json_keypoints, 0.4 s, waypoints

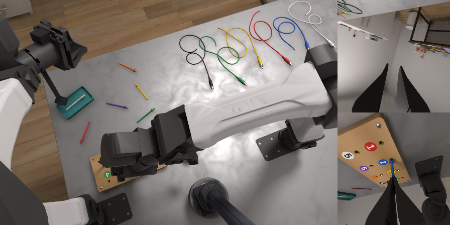R 135 139 69, 8 50 -86, -98 17 0, 4. L 462 181 159, 60 -72 -36, 75 66 -8, 20. Camera 29 104 667, 34 -14 -93, -36 -93 1
{"right": {"points": [125.3, 79.6, 173.2, 147.1, 137.0, 69.5, 123.8, 141.1, 69.5]}, "left": {"points": [390.4, 267.2, 202.6, 476.7, 194.3, 157.4, 447.1, 168.1, 160.7]}}

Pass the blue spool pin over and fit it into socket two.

{"right": {"points": [125.3, 79.5, 169.8, 145.2, 137.3, 66.1, 125.5, 140.7, 66.1]}, "left": {"points": [390.6, 267.4, 202.7, 476.6, 194.3, 157.4, 447.2, 168.2, 160.7]}}
